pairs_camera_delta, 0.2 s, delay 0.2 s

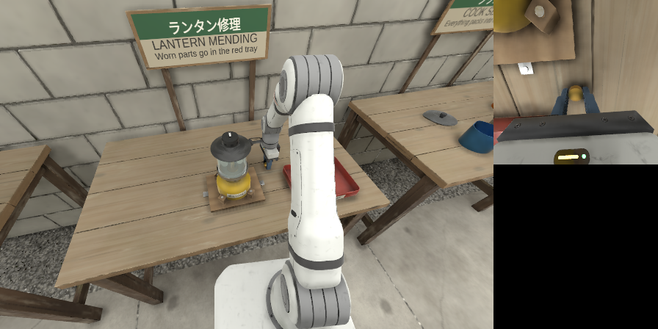R 95 -1 890, 0 67 74, -26 -71 65, 27. Camera 676, 0 -67 -74

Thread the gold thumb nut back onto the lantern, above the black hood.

position x=+0 y=-14 z=-15 rotation rx=+0.0 ry=-2.4 rz=-2.6 grip=-27
